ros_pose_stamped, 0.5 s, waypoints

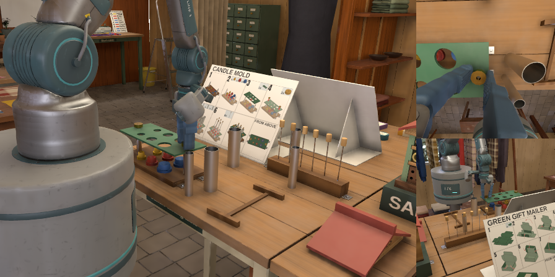R 370 262 117, -1 0 -100, 11 -99 0, 27. Base. Camera 60 -791 522, 31 89 -33, 95 -32 3
pose: {position: {x: 0.3705, y: 0.2623, z: 0.1166}, orientation: {x: 0.999, y: 0.053, z: -0.003, w: 0.000}}
gripper: {position: 0.0273}
base: {forward: 0.0000, left: 0.0000, turn_left: 0.000}

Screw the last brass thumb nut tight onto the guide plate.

pose: {position: {x: 0.3666, y: 0.2622, z: 0.1173}, orientation: {x: 0.998, y: -0.062, z: -0.004, w: 0.002}}
gripper: {position: 0.0000}
